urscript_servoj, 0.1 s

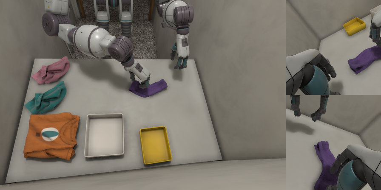R joints 41 16 -45 102 36 -77 -5, 599 90 68, -2 -5 -100, 57 82 -6, 34, tips 22 31 153, 30 85 154, 6 84 154. L joints 6 19 6 131 11 -90 18, 510 320 113, 0 0 -100, -98 -21 0, 42, tips 21 -27 153, 30 -89 155, 6 -89 155. Torso joints 549. Base. Camera 1018 -44 822, -40 18 -90, 15 98 13
servoj([0.7162, 0.2856, -0.7910, 1.7886, 0.6302, -1.3395, -0.0802]) # right
rq_move(183) # right
set_thumb([0.022, 0.031, 0.153]) # right
set_index([0.030, 0.085, 0.154]) # right
set_middle([0.006, 0.084, 0.154]) # right
servoj([0.1082, 0.3231, 0.0993, 2.2863, 0.1844, -1.5739, 0.3055]) # left
rq_move(166) # left
set_thumb([0.021, -0.027, 0.153]) # left
set_index([0.030, -0.089, 0.155]) # left
set_middle([0.006, -0.089, 0.155]) # left
set_torso([0.549])
set_base([0.000, 0.000, 0.0000])

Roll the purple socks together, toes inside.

servoj([0.6748, 0.3282, -0.7672, 1.8264, 0.6588, -1.2768, -0.1128]) # right
rq_move(184) # right
set_thumb([0.022, 0.032, 0.153]) # right
set_index([0.030, 0.084, 0.154]) # right
